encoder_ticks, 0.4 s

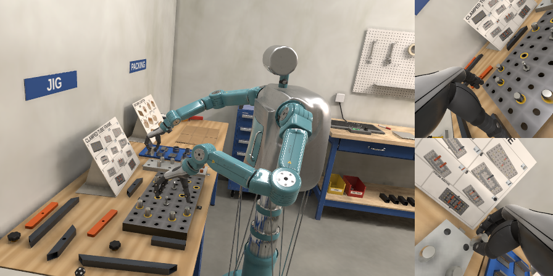R joints 75 45 -98 67 54 -39 53, 611 -362 97, 0 0 -100, 99 -17 0, 16, tips 15 32 124, 24 62 125, 6 63 125. L joints 24 56 -26 113 51 -65 16, 462 300 168, 0 0 -100, -94 34 0, 96, tips 15 12 123, 21 -106 124, 4 -106 125. Torso joints 429. Base. Camera 442 1331 733, -8 -95 -30, -99 5 10
2902,2558,939,2806,2661,1605,2656,16,15,32,124,24,62,125,6,63,125,2322,2690,1751,3338,2630,1309,2226,96,15,12,123,21,-106,124,4,-106,125,429,0,0,2048

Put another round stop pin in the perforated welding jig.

2938,2571,919,3000,2555,1478,2835,1,16,45,120,23,55,123,6,57,122,2323,2691,1752,3339,2631,1308,2227,96,15,12,123,21,-106,124,4,-106,125,429,0,0,2048
